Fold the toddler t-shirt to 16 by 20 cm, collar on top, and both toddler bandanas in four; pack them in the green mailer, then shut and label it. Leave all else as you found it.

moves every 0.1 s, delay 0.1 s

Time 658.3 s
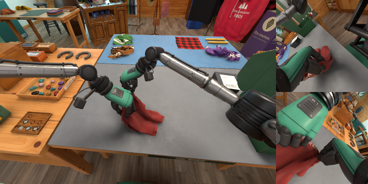C546 R492597348500600500401500510000t514538625i518551626m504546625r487547622l472549609e575557289 L489599316500600500401500514005t513465625i521446626m504445624r487450622l472449610e396523284 E506540

R502497499 L503494497500499501500
hold
hold
hold
L500499500
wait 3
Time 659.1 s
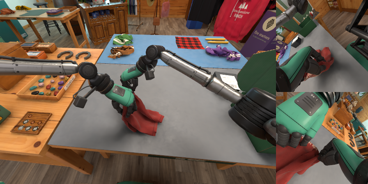C546 R493597348500600500401500510000t514538625i518551626m504546625r487547622l472549609e576556289 L489598315500600500401500514005t513465625i521446626m504445624r487450622l472449610e396522284 E506540

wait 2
R500493500 L501493499
R502485500 L502486499
R503478500 L503478499500499500500e500490498
R504475500 L503475498e499487497
R504472501 L504471498
R504469501 L504469498
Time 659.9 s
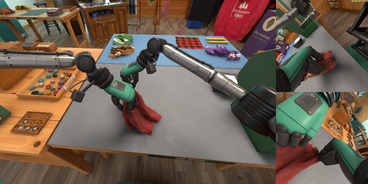C546 R494588347500600501401500510000t514538625i518551626m504546625r487547622l472549609e577552290 L490589315500600500401500513005t513465625i521446626m504445624r487450622l472449610e396517283 E506540

R504469500 L504467498
R505467501 L504466498
R505468501 L504467498500499500500
R505468501 L504468498e502487497
R504470500 L504470498e502486497
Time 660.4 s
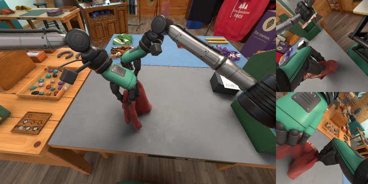C546 R496572348500600501401500510000t514538625i518551626m504547625r487547622l472549609e577545292 L492572314500600500401500513005t513465625i521446626m504445624r487450622l472449610e395512281 E506540

R504473500 L504472499
R503477500 L503477499
R502482500 L502481499
R501489500 L501489499
hold
